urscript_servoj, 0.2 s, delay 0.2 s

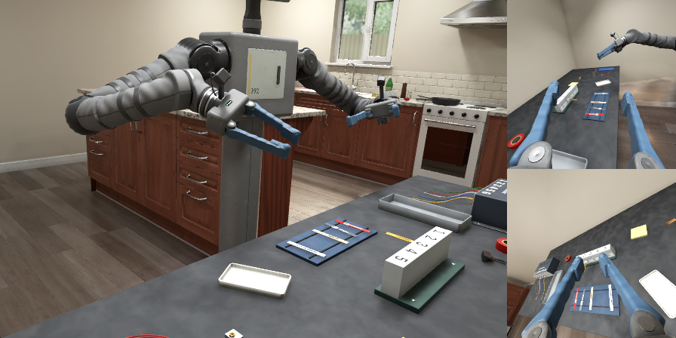R joints -12 64 19 122 -113 45 10, 554 -380 268, 84 42 -35, 24 -85 -46, 30. L joints 14 63 -23 128 135 -34 110, 447 114 279, 33 -94 -7, -90 -29 -32, 124. Camera 1065 -960 421, -70 67 -26, 68 73 5
servoj([-0.2112, 1.1172, 0.3399, 2.1276, -1.9778, 0.7801, 0.1806]) # right
rq_move(192) # right
servoj([0.2420, 1.0932, -0.4035, 2.2410, 2.3524, -0.5976, 1.9200]) # left
rq_move(0) # left

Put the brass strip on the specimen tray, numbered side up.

servoj([0.4024, 1.0579, -0.3360, 2.0587, -2.2358, 1.0387, 0.4164]) # right
servoj([0.2411, 1.0930, -0.4021, 2.2401, 2.3549, -0.5997, 1.9188]) # left
